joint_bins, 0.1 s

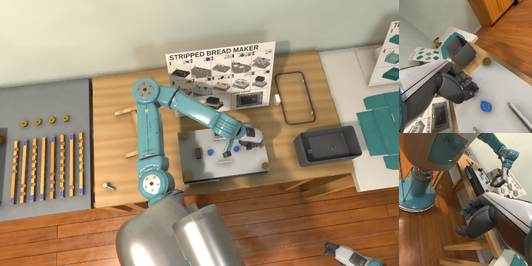R joints 102 52 -80 86 124 -89 -73, 502 -237 141, 0 0 -100, -33 95 0, 26, tips 15 26 124, 24 68 126, 7 67 125. L joints 114 73 -94 133 73 -63 41, 463 239 134, 1 0 -100, -91 40 -1, 12, tips 16 -32 124, 24 -60 125, 7 -59 125. Torso joints 212. Base. Camera 149 57 1195, 15 28 -95, 87 -49 0

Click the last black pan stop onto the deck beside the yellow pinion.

128 128 128 128 128 128 128 70 128 128 128 128 128 128 128 128 128 128 127 128 129 126 127 132 0 128 128 128 128 128 128 128 128 128 128 128 128 128
